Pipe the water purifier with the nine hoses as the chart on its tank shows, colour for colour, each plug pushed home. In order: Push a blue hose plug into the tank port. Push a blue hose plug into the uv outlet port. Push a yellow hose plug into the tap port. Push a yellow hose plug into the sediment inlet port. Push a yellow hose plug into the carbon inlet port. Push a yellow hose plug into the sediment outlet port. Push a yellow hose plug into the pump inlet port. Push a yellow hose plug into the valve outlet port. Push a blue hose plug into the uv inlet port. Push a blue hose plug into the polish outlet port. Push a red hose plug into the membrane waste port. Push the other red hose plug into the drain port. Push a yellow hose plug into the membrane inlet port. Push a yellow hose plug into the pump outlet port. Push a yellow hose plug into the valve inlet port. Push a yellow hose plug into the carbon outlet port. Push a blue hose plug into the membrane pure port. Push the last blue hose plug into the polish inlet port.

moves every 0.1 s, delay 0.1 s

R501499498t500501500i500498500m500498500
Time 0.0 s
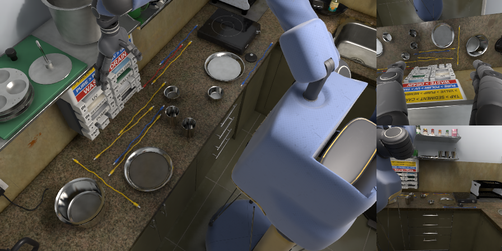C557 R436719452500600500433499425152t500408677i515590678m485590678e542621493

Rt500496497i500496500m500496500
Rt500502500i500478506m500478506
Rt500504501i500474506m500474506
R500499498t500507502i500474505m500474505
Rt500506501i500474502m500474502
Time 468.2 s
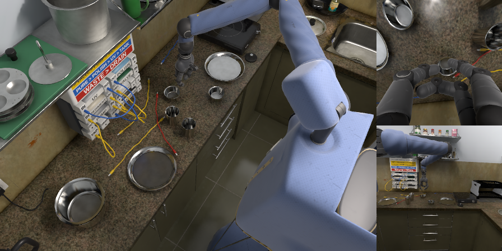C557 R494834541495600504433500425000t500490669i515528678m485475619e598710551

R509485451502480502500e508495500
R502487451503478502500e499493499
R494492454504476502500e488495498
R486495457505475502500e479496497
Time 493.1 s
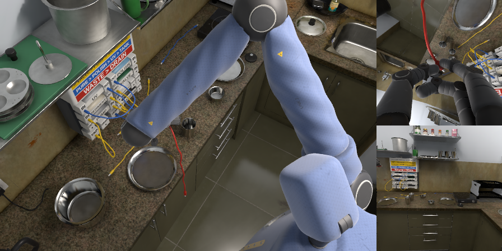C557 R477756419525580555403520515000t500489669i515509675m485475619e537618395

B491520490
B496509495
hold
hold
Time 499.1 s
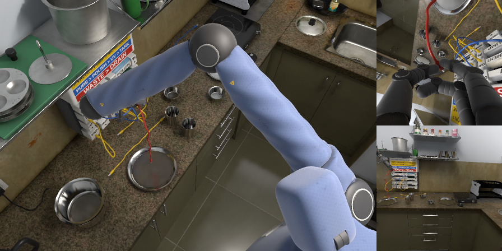C557 R443770454526580554404521517000t500489669i515509675m485475619e514643397

hold
hold
hold
hold
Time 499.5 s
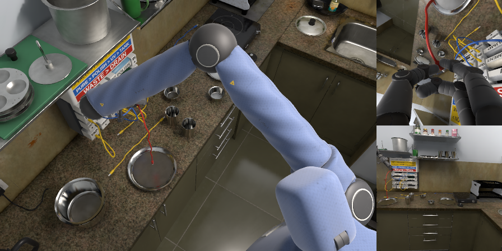C557 R443770455526580554404521517000t500489669i515509675m485475619e514643397

hold
hold
hold
hold
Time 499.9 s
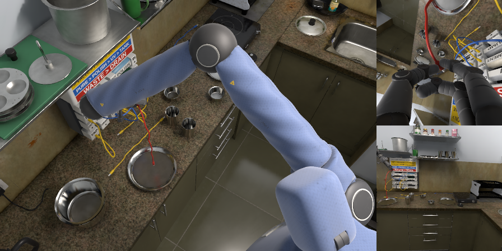C557 R443770454526580554404521517000t500489669i515509675m485475619e514643397

hold
hold
hold
hold
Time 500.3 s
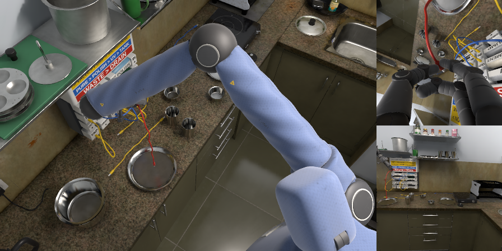C557 R443770455526580554404521517000t500489669i515509675m485475619e514643397

hold
hold
hold
hold
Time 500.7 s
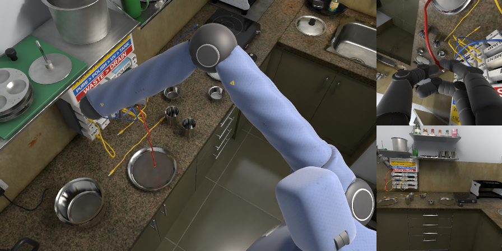C557 R443770455526580554404521517000t500489669i515509675m485475619e514643397

hold
hold
hold
hold
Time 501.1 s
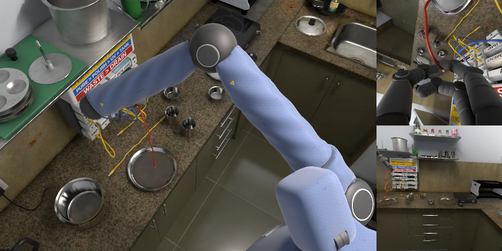C557 R443770455526580554404521517000t500489669i515509675m485475619e514643397

hold
R501503497
R503508496
R507515495500499500500
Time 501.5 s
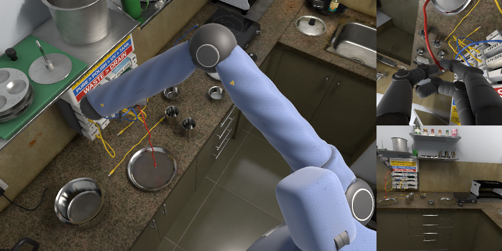C557 R443772454526580554404521517000t500489669i515509675m485475619e514644397

R512521495500497500500
R522528499499494500500e511511526
R530529506498492500500e521512539
R537525514498489499500e529507540
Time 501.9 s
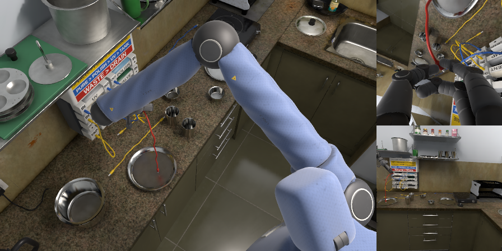C557 R451783455522581555403521509000t500489669i515509675m485475619e519646407

R539521520498488499500e532502535
R536521523499487499500e531502531
R531522526499487500500e530507533
R524526528499488500500e534523546
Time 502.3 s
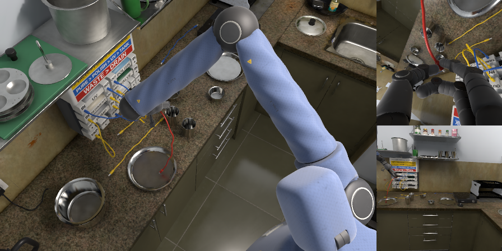C557 R466793465513581557403522491000t500489669i515509675m485475619e533647420

R519530531500489500500e539542559
R514533533500490500500e541555562
R510533534500491501500e540561557
R505533533501492501500e536562548
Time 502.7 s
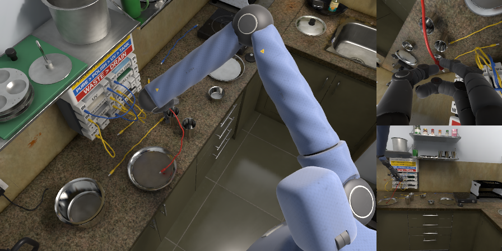C557 R472807479504582557405522476000t500489669i515509675m485475619e549666444

R501533532502493501500e530561539
R494531532502493502500e523556530
R488527533502494502500e520554525
R481523535501495501500e514555520
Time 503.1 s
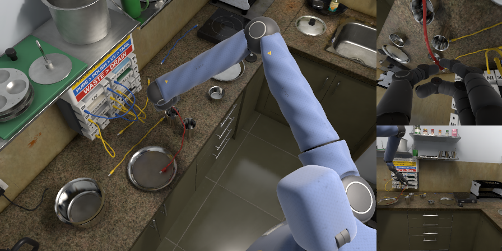C557 R470820494498581559407521468000t500489669i515509675m485475619e560689457

R475519534501496501500e503548512
R467512532501497501500e489533502
R461504528e474519493
R457498524e469515489
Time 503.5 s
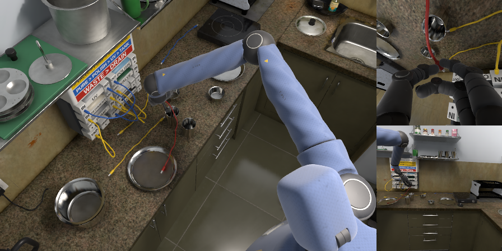C557 R458827509496581559409521465000t500489669i515509675m485475619e556703459

R458496522501499501500e467513487
R462496520
R467496518
R473496514
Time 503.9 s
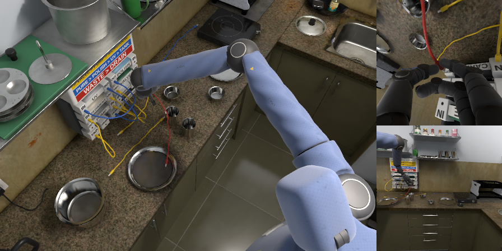C557 R443827519496581559409521465000t500489669i515509675m485475619e544707454

R478497510
R484497505
R490496503
R495497500
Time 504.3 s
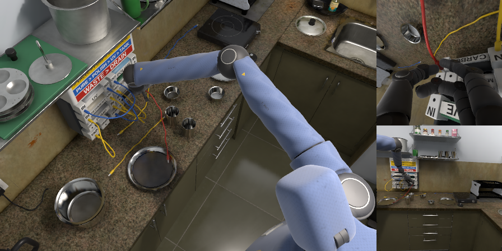C557 R437827523495581559409521464000t500489669i515509675m485475619e538710451

hold
R500498498501500501500
hold
hold
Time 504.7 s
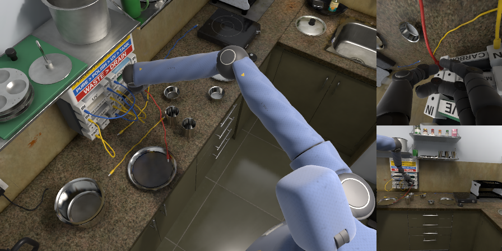C557 R436827523494580560409520465000t500489669i515509675m485475619e538710451

R498498499500500498500
R495498500501500497500
R490498501502499494500
R488498501502499493500
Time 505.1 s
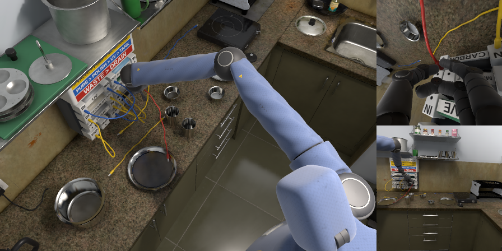C557 R434827524497580561410524464000t500489669i515509675m485475619e533712448

R488498500502500494500e470521483
R491498501502501496500e478521486
R495499502501500498500e485516491
R498499501e490512495
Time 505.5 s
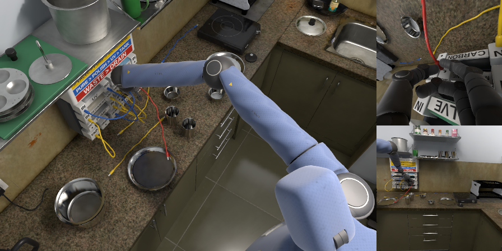C557 R430827525503579562412531465000t500489669i515509675m485475619e525716444

R500499502
R499500501
R498498501
R498498499
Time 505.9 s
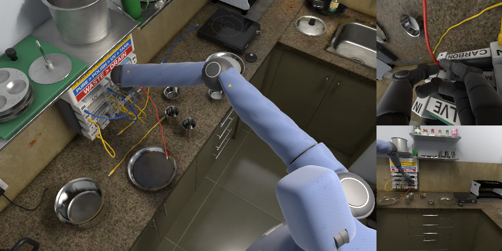C557 R430827526502579562412531464000t500489669i515509675m485475619e525718443

hold
hold
hold
hold
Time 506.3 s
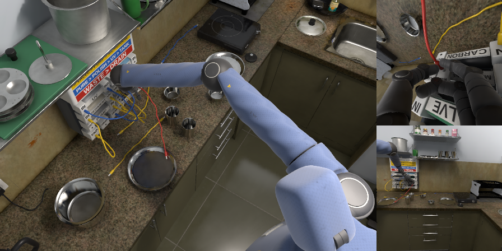C557 R430827526502579562412531464000t500489669i515509675m485475619e525718443

hold
hold
R500497499
hold
hold
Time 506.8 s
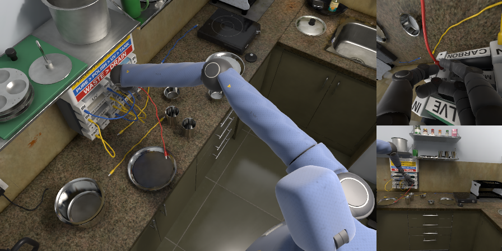C557 R430827526502579562412531464000t500489670i515509675m485475619e525718443

hold
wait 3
R499498499
R497498500501499501500
R496498500502498502500
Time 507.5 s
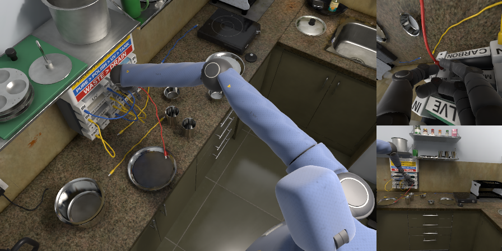C557 R429827526502579562412531464000t500488670i515509675m485475619e525718443

R496498501502497502500
R495498502
R495498503501499501500
R495497502
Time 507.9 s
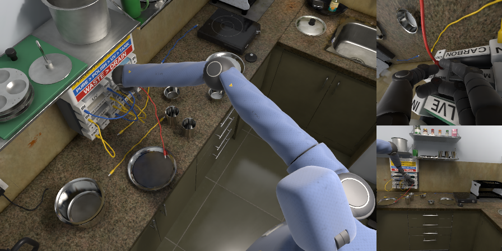C557 R428827527499578563412530462000t500488670i515508674m485475619e526718444

hold
hold
hold
Rt500487502i500514502
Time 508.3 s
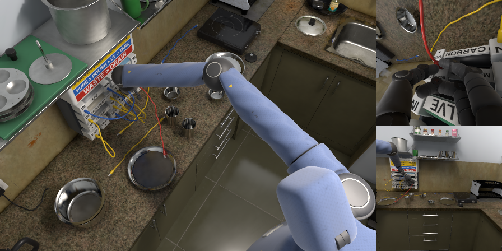C557 R428827527499578563412529462000t500488670i515507674m485475619e526718444

Rt500484501
Rt500486498i500516502
R499498500t500497499i500516502
Rt500505500i500511502m500501500
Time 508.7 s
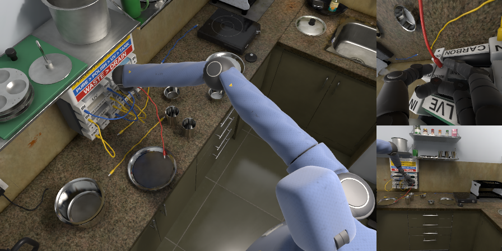C557 R427827528497577564413529461001t500474669i515520675m485474619e526717444

Rt500507501i500514504
Rt500505501i500514505m500501500
hold
Ri500514504
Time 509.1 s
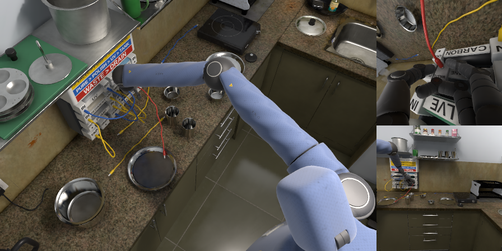C557 R428827528498577563413529461000t500481670i515523677m485475619e526718444

Ri500514504
hold
hold
R502500499501495504500i500500499m500499500
R507500497502489508500m500498500
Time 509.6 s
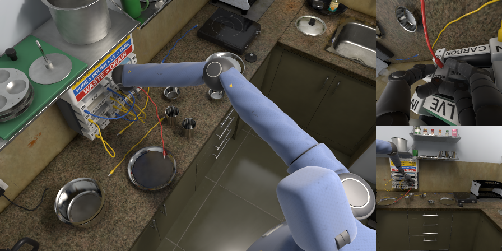C557 R428827527495577563413528459000t500481670i515525677m485475619e529717446

R515501497503485512500e559481534
R518502493504482514500t500501500i500499501m500499500e566481533
R515500492504485511500t500501499i500500501m500501500e553493525
Ri500500501e527504512
